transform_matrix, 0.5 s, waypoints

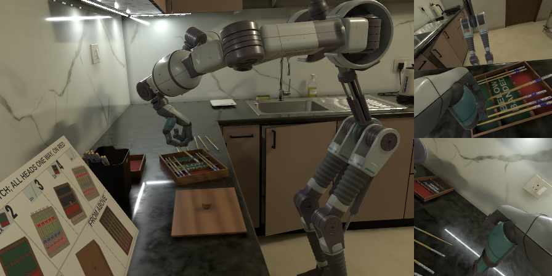R 676 -331 1066, 0 0 -100, 100 0 0, 119, tips 21 -14 152, 30 130 154, 6 130 154. L 716 73 881, 15 29 -94, 93 27 23, 0, tips 25 -51 132, 28 -68 135, 9 -55 80. Base. Camera 814 1361 1284, -16 -95 -28, -98 18 -4
right matrix: 0.000 1.000 -0.001 0.676 1.000 0.000 -0.003 -0.331 -0.003 -0.001 -1.000 1.066; gripper: 0.119; thumb: 0.021 -0.014 0.152; index: 0.030 0.130 0.154; middle: 0.006 0.130 0.154
left matrix: -0.323 0.934 0.149 0.716 0.918 0.271 0.291 0.073 0.231 0.231 -0.945 0.881; gripper: 0.000; thumb: 0.025 -0.051 0.132; index: 0.028 -0.068 0.135; middle: 0.009 -0.055 0.080
base: 0.000 0.000 0.000

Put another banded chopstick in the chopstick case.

right matrix: -0.001 1.000 0.000 0.676 1.000 0.001 -0.002 -0.332 -0.002 0.000 -1.000 1.066; middle: 0.006 0.130 0.155
left matrix: -0.265 0.957 0.121 0.715 0.939 0.227 0.257 0.063 0.218 0.182 -0.959 0.864; thumb: 0.024 -0.052 0.132; index: 0.028 -0.066 0.134; middle: 0.009 -0.055 0.081
